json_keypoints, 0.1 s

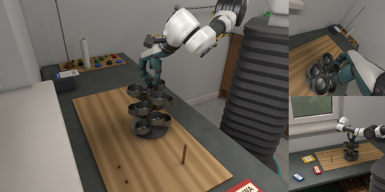R 606 -335 1004, 0 0 -100, -26 -96 0, 29, tips 15 26 123, 23 70 125, 6 69 124, -10 40 65, -21 39 59. Base. Camera 1136 -2 1320, -71 -48 -52, -56 83 0
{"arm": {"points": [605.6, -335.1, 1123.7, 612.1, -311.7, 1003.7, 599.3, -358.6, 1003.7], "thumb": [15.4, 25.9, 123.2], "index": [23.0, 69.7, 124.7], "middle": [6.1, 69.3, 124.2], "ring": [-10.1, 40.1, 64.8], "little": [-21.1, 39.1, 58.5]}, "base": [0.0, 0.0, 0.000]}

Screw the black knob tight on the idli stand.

{"arm": {"points": [604.9, -335.7, 1123.0, 612.7, -307.9, 1003.0, 597.4, -363.6, 1003.0], "thumb": [15.4, 19.8, 124.3], "index": [23.3, 72.9, 125.6], "middle": [6.1, 73.0, 125.0], "ring": [-9.9, 40.5, 65.7], "little": [-21.3, 39.4, 59.4]}}
